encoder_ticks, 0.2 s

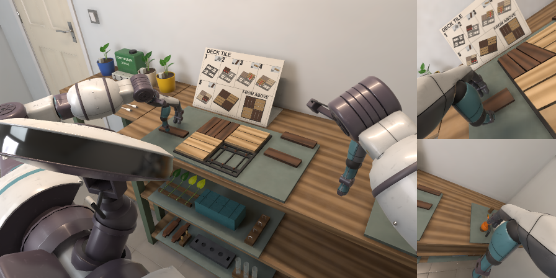R joints 134 61 -64 125 -105 106 -109, 644 -265 276, 0 0 -100, 97 -26 0, 119, tips 21 -14 152, 30 130 154, 6 130 155. L joints 138 85 -99 109 68 -61 41, 718 542 56, 1 0 -100, -98 -20 -1, 50, tips 21 -23 153, 30 -93 154, 6 -93 155. Torso joints 270. Base. Camera 56 -382 753, 56 59 -57, 70 -72 -6
3577,2746,1315,3468,848,3248,808,119,21,-14,152,30,130,154,6,130,155,3614,3013,919,3284,2820,1351,2515,50,21,-23,153,30,-93,154,6,-93,155,270,0,0,2048

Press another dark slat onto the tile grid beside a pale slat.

3577,2746,1315,3468,848,3248,808,119,21,-14,152,30,130,154,6,130,155,3613,3013,918,3286,2816,1352,2518,50,21,-23,153,30,-93,154,6,-94,155,270,0,0,2048
